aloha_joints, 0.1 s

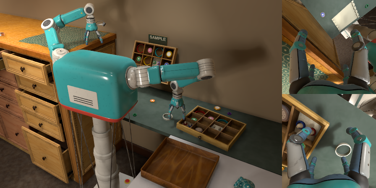R joints 74 82 -110 125 71 -54 -2, 312 -378 76, -2 -4 -100, 43 90 -4, 111, tips 0 -62 123, 62 0 123, 0 62 123, -62 0 123. L joints 98 75 -60 106 -63 109 -31, 385 289 461, 0 0 -100, 0 -100 0, 126, tips 0 73 123, 73 0 123, 0 -73 123, -73 0 123. Torso joints 537. Base. Camera -1008 -799 1021, 77 40 -50, 45 -89 -2
[1.707, 1.315, -1.043, 1.854, -1.103, 1.905, -0.542, 1.00, 0.000, 0.073, 0.123, 0.073, 0.000, 0.123, 0.000, -0.073, 0.123, -0.073, 0.000, 0.123, 1.294, 1.429, -1.915, 2.177, 1.246, -0.936, -0.036, 0.88, 0.000, -0.062, 0.123, 0.062, 0.000, 0.123, 0.000, 0.062, 0.123, -0.062, 0.000, 0.123, 0.537, 0.000, 0.000, 0.000]

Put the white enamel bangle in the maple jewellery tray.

[1.709, 1.314, -1.042, 1.851, -1.102, 1.907, -0.543, 1.00, 0.000, 0.073, 0.123, 0.073, 0.000, 0.123, 0.000, -0.073, 0.123, -0.073, 0.000, 0.123, 1.300, 1.333, -1.926, 2.214, 1.180, -0.927, 0.034, 0.89, 0.000, -0.063, 0.123, 0.063, 0.000, 0.123, 0.000, 0.063, 0.123, -0.063, 0.000, 0.123, 0.536, 0.000, 0.000, 0.000]
